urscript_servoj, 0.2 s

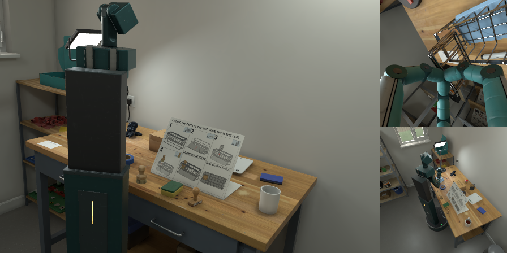R joints -19 18 129 17 -78 -151, 488 256 183, 21 65 -73, -94 -8 -34, 0, tips 0 -7 136, 8 5 137, -7 4 137. Torso joints 707. Base. Camera -1289 -421 704, 96 5 -28, 8 -99 7
servoj([-0.3265, 0.3096, 2.2519, 0.2906, -1.3587, -2.6295])
rq_move(255)
set_thumb([0.000, -0.007, 0.136])
set_index([0.008, 0.005, 0.137])
set_middle([-0.007, 0.004, 0.137])
set_torso([0.707])
set_base([0.000, 0.000, 0.0000])

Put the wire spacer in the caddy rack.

servoj([-0.3248, 0.3104, 2.2478, 0.2932, -1.3585, -2.6274])
set_thumb([0.000, -0.004, 0.134])
set_index([0.004, 0.002, 0.133])
set_middle([-0.001, 0.001, 0.133])
